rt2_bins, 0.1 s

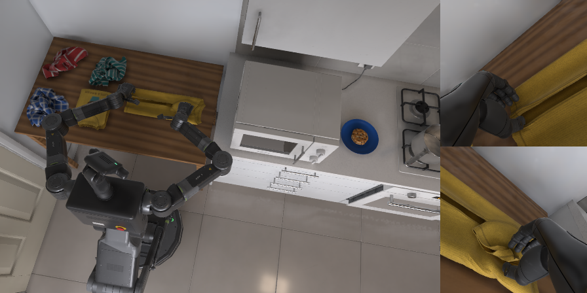R 610 -190 818, 16 0 -99, 99 0 16, 27, tips 15 26 124, 21 68 125, 4 68 125, -12 68 122, -27 70 109. L 672 120 808, 16 0 -99, -99 -1 -16, 27, tips 15 -26 124, 21 -68 125, 4 -68 125, -12 -68 121, -28 -70 109. Base. Camera -134 -442 2441, 34 1 -94, 16 -99 5

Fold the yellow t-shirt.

0 126 128 128 128 131 128 183 128 128 128 128 128 128 128 128 128 128 128 128 128 128 128 125 128 128 128 131 128 183 128 128 128 128 128 128 128 128 128 128 128 128 128 128 128 128 128 128
